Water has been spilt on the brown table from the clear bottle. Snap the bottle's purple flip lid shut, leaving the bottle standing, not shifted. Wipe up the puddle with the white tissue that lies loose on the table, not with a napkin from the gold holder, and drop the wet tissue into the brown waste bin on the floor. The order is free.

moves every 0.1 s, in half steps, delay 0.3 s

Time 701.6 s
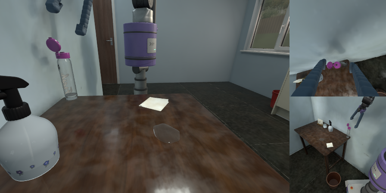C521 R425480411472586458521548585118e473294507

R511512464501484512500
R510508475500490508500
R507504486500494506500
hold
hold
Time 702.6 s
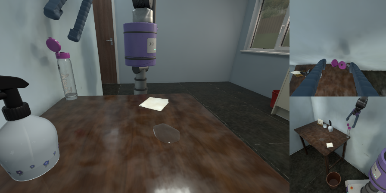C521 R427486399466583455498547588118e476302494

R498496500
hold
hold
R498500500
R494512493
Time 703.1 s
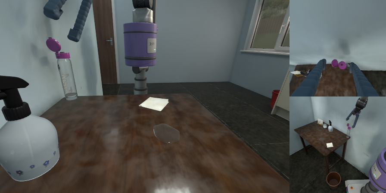C521 R427486399466583455498547588118e476302494

R488526486
R483538482
R482544478
R482546478
R481544476500500500500
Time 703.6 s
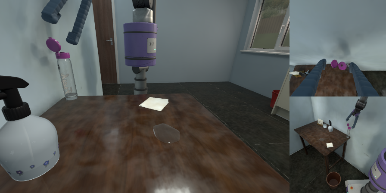C521 R424491396466583455498547588118e473306489

R485536481
R488526486
R495512495
R498500500500498500483
R499494504496498501500
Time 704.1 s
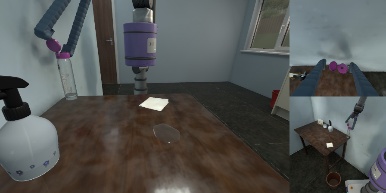C521 R420503391467583456498546589118e469316480

R498494507492500500475
R499494511487500499500
R499492513481500499493
R501492512477500500500
R501496512479500499493
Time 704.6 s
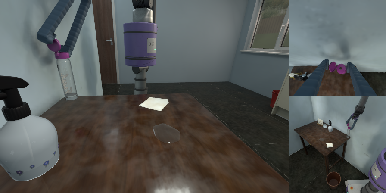C521 R419503392467581452498550587091e468316480

R501498512479500499500
R500498515481500499491
R499500513481500499500
R500502515483500498491
R499502513485500500500
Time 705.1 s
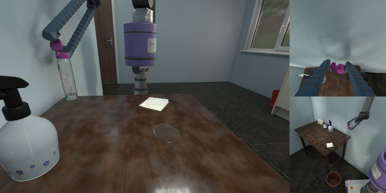C521 R420502395467571437498566575072e462320478

R500504515488500501490
R499508519498500500500
R498512523510500499500
R498512523516500500500
R499514521519500501500
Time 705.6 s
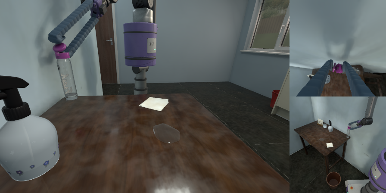C521 R420503399467562429499575566049e455329473

R498514515517500502500
R501510512515500500500
R501512510512500499500
R500518506508500500500
R500524506
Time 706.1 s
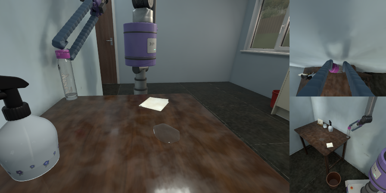C521 R420507404467571438498566575049e457324476

R502528508
R500530506
R500532506508500500500
hold
R500530508510500499506
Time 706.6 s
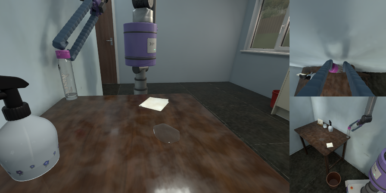C521 R420508404467571438498565576051e457324476

hold
R500530508513500501500
R500530508
hold
hold
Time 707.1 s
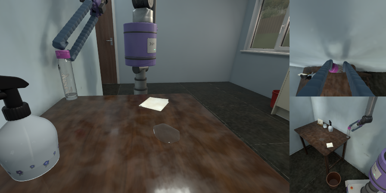C521 R420508404468571437498566575051e456325476

R504494507516494506500
R510462508519486512500
R519450501517478516500
R529460501513474517500
R537478501515474519500
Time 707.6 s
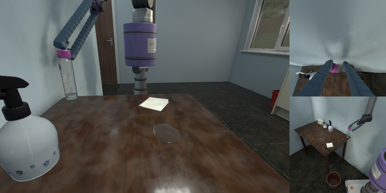C521 R420506405468574441494561579048e458322478

R546484501515474519500
R557492498515472517500
R564504492515472517500
R580520482512476515500
R594534474510478514503
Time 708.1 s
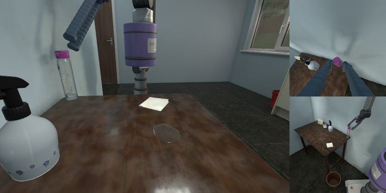C521 R431498405469577444465546582048e468311485

R596542471509480512500
R594544472509482510500
R594546472509482510500
R594546472509482510500
R593544470508482508500
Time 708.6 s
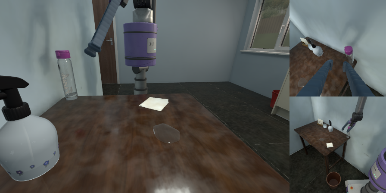C521 R454507399470579446442530576051e486316476

R594544472508482508503
R594546472508482508503
R595546469507482511500
R594544472507482511500
R594544472508482508500
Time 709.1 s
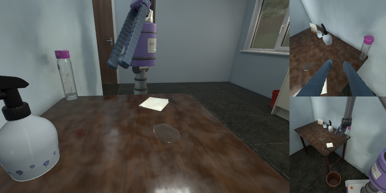C521 R480520390470580448428517567054e508327465

R588540471508482508500
R580536473506482507500
R565528481505486505500
R542518487503490503500
R521508493
